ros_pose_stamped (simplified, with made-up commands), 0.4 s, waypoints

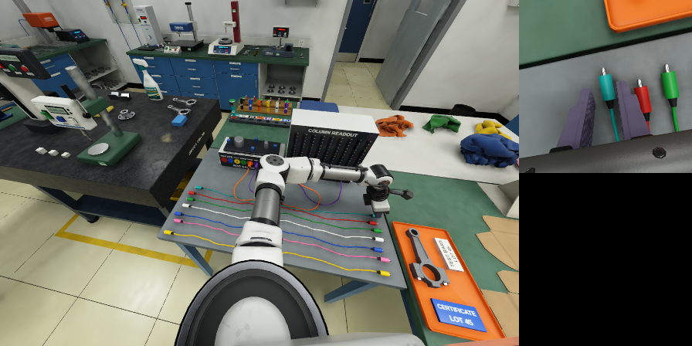R 569 -519 41, -10 -40 -91, -97 25 0, 24. Base. Camera 248 -6 677, 67 -5 -74, -8 -100 0
pose: {position: {x: 0.5691, y: -0.5185, z: 0.0409}, orientation: {x: 0.596, y: -0.774, z: 0.132, w: 0.168}}
gripper: {position: 0.0236}
base: {forward: 0.0000, left: 0.0000, turn_left: 0.000}

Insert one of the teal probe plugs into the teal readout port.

pose: {position: {x: 0.5672, y: -0.5229, z: 0.0151}, orientation: {x: 0.589, y: -0.778, z: 0.133, w: 0.172}}
base: {forward: -0.0005, left: -0.0003, turn_left: 0.000}
